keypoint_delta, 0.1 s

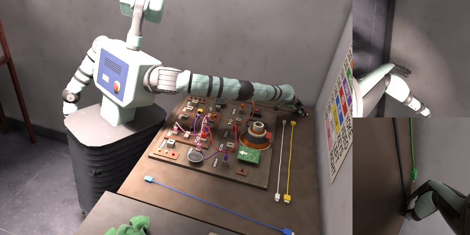R 683 803 1256, 65 71 -27, 39 0 92, 14, tips 11 20 105, 12 58 105, 5 36 62. L -397 1077 1446, 70 -34 62, 20 -75 -64, 81, tips 13 10 103, 18 -89 104, 3 -90 105. Base. Camera 1613, 2 56 82, 100 -4 0

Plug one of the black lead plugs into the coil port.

R500502500506500513495500486t501506500i500495500m500500500 L500500500t500500500i500500500m500500500 B500500500
